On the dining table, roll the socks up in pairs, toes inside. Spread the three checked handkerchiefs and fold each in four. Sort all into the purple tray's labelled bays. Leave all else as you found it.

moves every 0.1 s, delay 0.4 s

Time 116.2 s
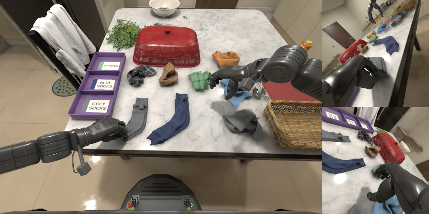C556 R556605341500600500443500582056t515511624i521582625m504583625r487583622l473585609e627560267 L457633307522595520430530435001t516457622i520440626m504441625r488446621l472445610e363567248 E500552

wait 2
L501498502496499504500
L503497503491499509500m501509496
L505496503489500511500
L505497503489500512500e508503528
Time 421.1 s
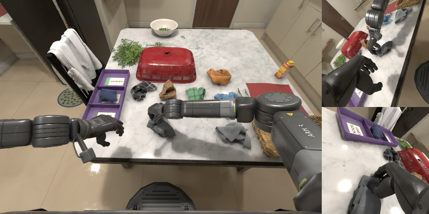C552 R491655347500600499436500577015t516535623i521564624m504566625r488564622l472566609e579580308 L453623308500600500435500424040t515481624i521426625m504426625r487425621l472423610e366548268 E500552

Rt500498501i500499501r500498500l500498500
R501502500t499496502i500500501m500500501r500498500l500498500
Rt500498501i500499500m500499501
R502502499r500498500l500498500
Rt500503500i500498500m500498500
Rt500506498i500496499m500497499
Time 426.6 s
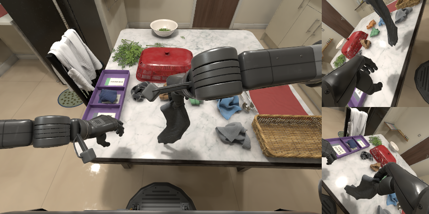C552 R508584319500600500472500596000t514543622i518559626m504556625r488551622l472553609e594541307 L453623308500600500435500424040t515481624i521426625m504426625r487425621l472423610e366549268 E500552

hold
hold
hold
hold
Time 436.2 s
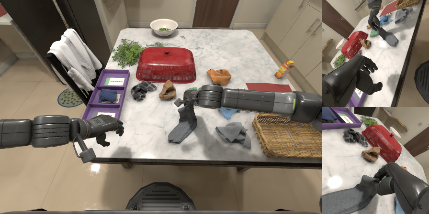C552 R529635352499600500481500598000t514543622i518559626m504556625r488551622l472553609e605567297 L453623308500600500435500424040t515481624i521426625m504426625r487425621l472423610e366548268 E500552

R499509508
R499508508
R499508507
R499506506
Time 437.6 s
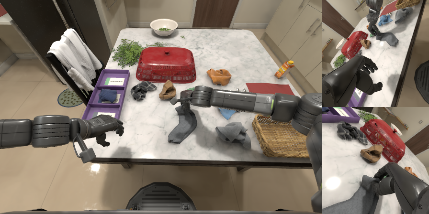C552 R528645361500600500483500599000t514543622i518559626m504556625r488551622l472553609e598573300 L453623308500600500435500424040t515481624i521426625m504426625r487425621l472423610e366548268 E500552

R500506507
R500503504
hold
hold
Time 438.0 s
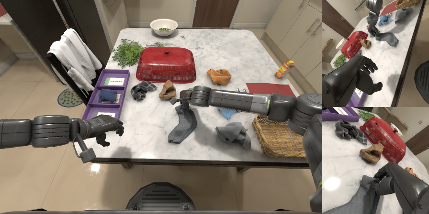C552 R527648364500600501483499598000t514543622i518559626m504556625r488551622l472553609e596575301 L453623308500600500435500424040t515481624i521426625m504426625r487425621l472423610e366548268 E500552

hold
R501500501t504524488i502481493
R500501502t503515494i502487496m501495498r500503500l500503500
R500502502t501498500i502497499m500502500r500508500l500505500e496497504
R500501503t499492502i500500499m500503500l501506500e496497504
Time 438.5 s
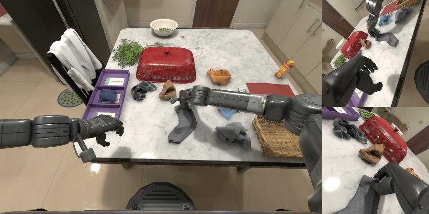C552 R527649366500600501483499599000t514543622i518559626m504556625r488551622l472553609e595575301 L453623308500600500435500424040t515481624i521426625m504426625r487425621l472423610e366548268 E500552

R500501504500500499500t499486502i500505499m500508500r500508500l500510500e496499503
R500502504t499490502i500503500m500503500r500503500l500505500
R499502504t500491500i500507500m500506500r500507500l500507500
R499502504t500498500i500502500m500502500r500504500l500504500
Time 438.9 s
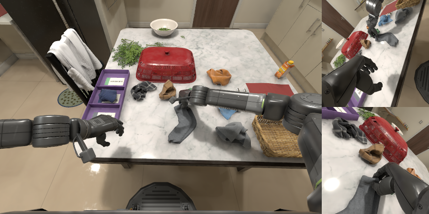C553 R527650367500600501483499599001t516542623i521559626m504557625r488556622l472556609e595575302 L453623308500600500435500424040t515481624i521426625m504426625r487425621l472423610e366548268 E500552

R499502504t500495500i500505500m500506500r500507500l500507500
R499502505t500498500i500502500m500503500r500503500l500503500
R499501507t500496500i500505500m500504500r500505500l500505500
R499500508t501498500i500502500r500502500l500502500
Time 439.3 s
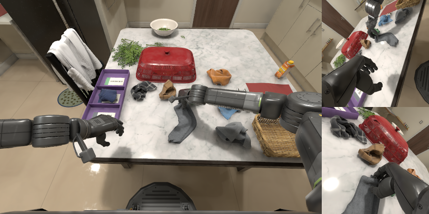C553 R527651369501600500483500598020t515529624i521564625m504564625r488564622l472565609e593575303 L453622308500600500435500424040t515481624i521426625m504426625r487425621l472423610e366548268 E500552

R499500508t500496500i500504500m500503500r500503500l500504500
R499499507
R501495505t500497500i500503500m500502500r500502500l500503500
R502489503m500502500r500502500
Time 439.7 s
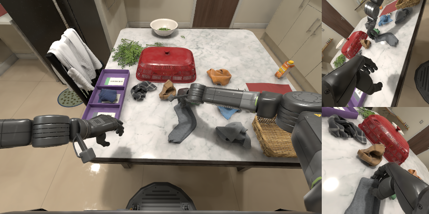C553 R526652372501600500483500599029t515525624i521569625m504569625r488570622l472571609e590575304 L453622308500600500435500424040t515481624i521426625m504426625r487425621l472423610e366548268 E500552

R504483502
R506478501t500498500i500501500m500502500r500502500l500501500
R508476500
R509476499t500499500
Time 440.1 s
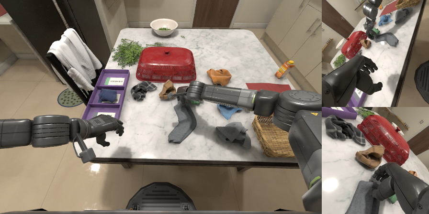C553 R526650375501600500483500599035t515522624i521572625m504572625r488572622l472575609e590575305 L453622308500600500435500424040t515481624i521426625m504426625r487425621l472423610e366548267 E500552

R510477499499499501500e511484498
R512479497500497500500i500501500l500501500
R516481495500496500500
R520482492500496500500
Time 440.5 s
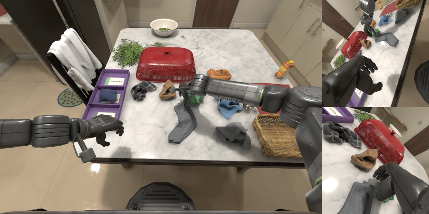C553 R528643375501600500483500599038t515520624i521573625m504573625r488574622l472575609e592571305 L453622308500600500435500424040t515481624i521426625m504426625r487425621l472423610e366548267 E500552

R525481491500496500500
R528482489500496500500t500499500
R531482487500496500500
R533482486499496500500
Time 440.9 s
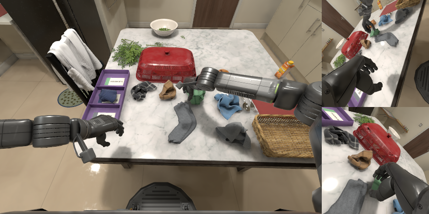C552 R534635374500600500479500598038t515520624i521574625m504573625r488574622l472576609e598566303 L453623308500600500435500424040t515481624i521426625m504426625r487425621l472423610e366548268 E500552

R537482484500496500500e529483474
R540482483500496500500m500501500r500501500l500501500
R542483480499496500500
R541483481499496500500
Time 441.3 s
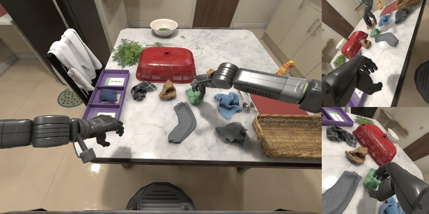C552 R545628369501600500473500596039t515520624i521574625m504573625r488574622l472576609e608561296 L453623308500600500435500424040t515481624i521426625m504426625r487425621l472423610e366548268 E500552

R527490487
hold
hold
R499499501500500500500
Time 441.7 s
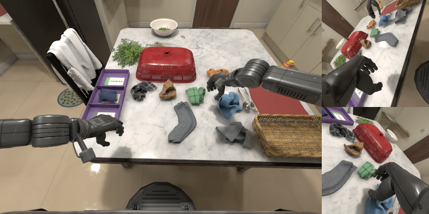C553 R563619361501600500467500594039t515520624i521574625m504574625r488575622l472577609e622554280 L453622308500600500435500424040t515481624i521426625m504426625r487425621l472423610e366548268 E500552

hold
hold
L514502501499500501500t500499500
L527504504498500502500t500500501r500501500l501501500
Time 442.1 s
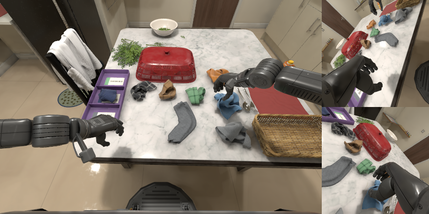C553 R566619360500600500466500594039t515520624i521574625m504574625r488575622l472577609e623554278 L453622308500600500436500424040t515481624i521426625m504426625r487425621l472423610e365548268 E500552

L534506506498500502500t500496500i500503500m500501500
L534507507498500502500t500499500i500501500
R500500500 L534508506498500502500e533505544
L533509505498500502500i500501500m500499500r500501500l500501500e534505540
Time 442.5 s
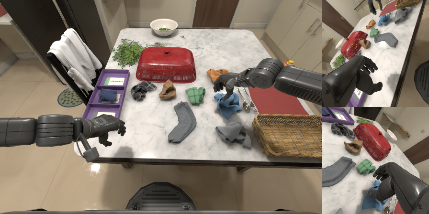C552 R566618360500600500466500594039t515520624i521574625m504574625r488575622l472577609e624554278 L457623309499600499435499424040t515481624i521426625m504426625r487425621l472423610e367548271 E500552

L533510505498500501500i500501500m500501500e537506536
L533510506498500501500m500499500e535509531
L532510506498500502500t500496500i500502500m500501500e536510528
L533511506498500502500t500499500i501500500e536511525
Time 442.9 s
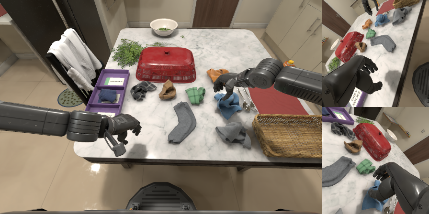C553 R566619360500600500466500594039t515520624i521574625m504574625r488575622l472577609e623554278 L470626311496600496436494424037t515479624i521427625m504427625r487426621l473424610e379551290 E500552

L534513507498500502500i500499500e540511523
L537514508498499502500i500499500m500501500r500501500l500501500e543511522
L539517509497498502500e547512520
L540518509497498502500
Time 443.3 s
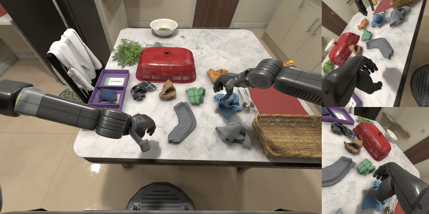C553 R566619360500600500466500594039t515520624i521574625m504574625r488575622l472577609e623554278 L484631313493599492436490424035t515478624i521429625m504427625r487427621l473425610e394554303 E500552

L538519509497498502500
L534518507497498502500i500501500m500499500
L525517506497498502500m500501500
L517516504498499503500
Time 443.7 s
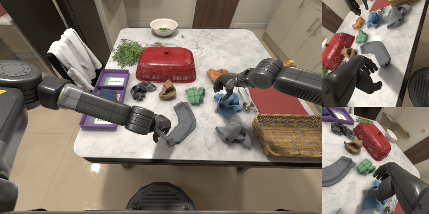C553 R566619360500600500466500594039t515520624i521574625m504574625r488575622l472577609e623554278 L502639317490599487438483423035t515478624i521428625m504428625r487428621l473426610e417560314 E500552

L508514502498499502500m500501500
L502512500498499502500
L499510500498500501500
L499509500498500501500m500499500e505502500
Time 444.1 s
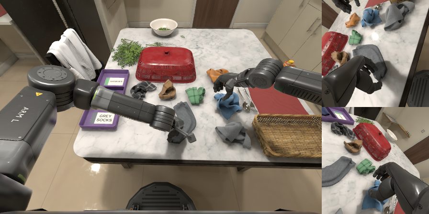C553 R566619360500600500466500594039t515520624i521574625m504574625r488575622l472577609e623554278 L512646320487598483440478423035t515478624i521429625m504428625r487428621l473426610e428564316 E500552

L499509499498500501500
L499507500498500502500
L499504499
Li500499500
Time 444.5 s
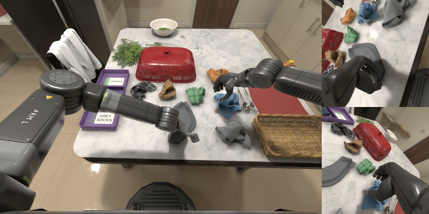C553 R566619360500600500466500594039t515520624i521574625m504574625r488575622l472577609e623554278 L513651320484596479442473423034t515478624i521429625m504429625r487428621l473426610e433568316 E500552

Li500498500
Lm499499501
L498501499500500500500i500497501
L497501495
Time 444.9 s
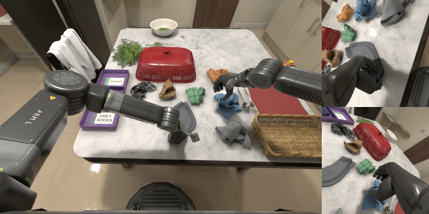C553 R566619360500600500466500594039t515520624i521574625m504574625r488575622l472577609e623554278 L514653320482596477442471424034t515478624i521430625m504429625r487428621l473426610e434568316 E500552

L495501489500499500500
L492502484500499499500i501497500m500498501r500499500
L491502483501499499500i501497500
L491502482501498500500
L491503481
L491503481500499500500t500501500l500499500
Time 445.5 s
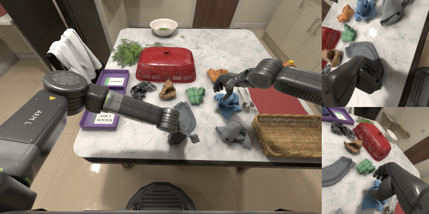C553 R566619360500600500466500594039t515520624i521574625m504574625r488575622l472577609e623554278 L513653319483596478442472423035t515478624i521429625m503428625r487428621l473426610e433569316 E500552

L491503481500499500500m501499500e496503498
L491503481500498499500t500502500i500497501m501497500r500499500l500498500
L491503481501498499500
L491503480502498499500t500502500i500496500m500496500r500498500l500498500
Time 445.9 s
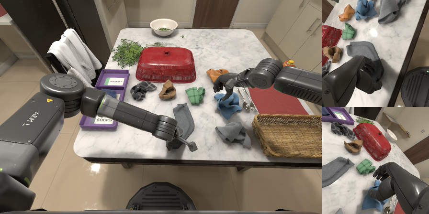C553 R566619360500600500466500594039t515520624i521574625m504574625r488575622l472577609e623554278 L511653313485597479443474422036t515478624i521427625m504427626r487427621l473426610e431571315 E500552

L491504479502498499500i500497500
L490504479502498499500t500502500i500496500m500497500r500498500l500498500
L490504480502498499500
L490504480502498499500t500502500m499498500r500498500l500498500e496510496
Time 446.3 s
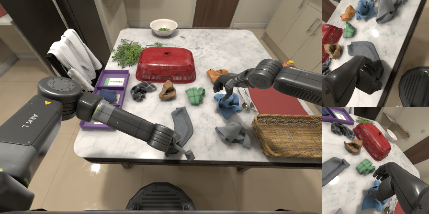C552 R566619360500600500466500594039t515520624i521574625m504574625r488575622l472577609e623554278 L508653306487597481445478420040t515480624i521425626m505425625r487426621l473424610e427573314 E500552

L491504479502498498500t500502500e498509496
L492503482501499499500m499499501e498508497
Li500501501m500500501
Lm500501501
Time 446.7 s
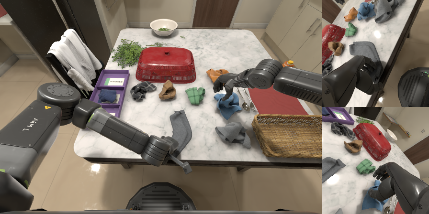C552 R566619360500600500466500594039t515520624i521574625m504574625r488575622l472577609e623554278 L505654300490598485446482418045t515482624i521421625m504422625r487424621l473422610e425577312 E500552

Li501503500
Lm500502500
Li501503500
Lm500502500
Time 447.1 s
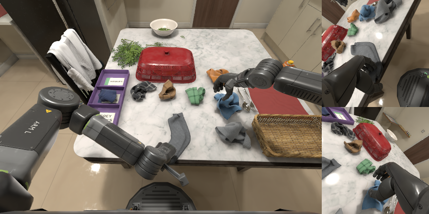C552 R566619360500600500466500594039t515520624i521574625m504574625r488575622l472577609e623554278 L504654294493599488447486416048t515483624i521420626m504420625r487423621l473421610e425579311 E500552

L497503497500500500500i500502500
L496506494504500498500
L496508491509500495500
L495509489512500493500
L495510490512499492500m501499501r500499500
L496510492513499492500i501500500
